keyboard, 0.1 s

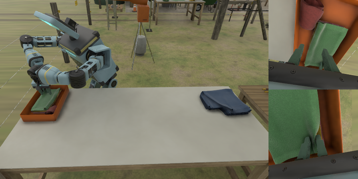R -761 886 1194, -8 99 -10, -99 -9 -5, 17. L -649 768 1011, -2 99 17, -100 -1 -5, 50. Base. Camera 931, 1 58 81, 100 -1 0

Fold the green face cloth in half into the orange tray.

R> x6
